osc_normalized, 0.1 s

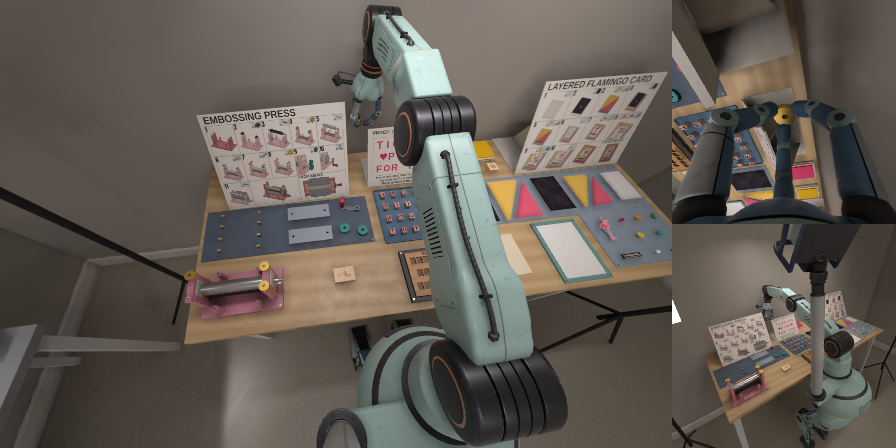R 677 33 183, 0 10 -99, 72 -69 -7, 18, tips 0 -17 145, 15 9 146, -15 8 145. Base. Camera 38 201 694, 47 -7 -88, -14 -99 0

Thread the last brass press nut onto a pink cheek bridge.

[-0.016, -0.018, 0.078, -0.009, -0.011, -0.004, 0.95, 0.000, 0.000, 0.000, 0.000, 0.000, 0.000, 0.000, 0.000, 0.000, 0.000, 0.000, 0.000]
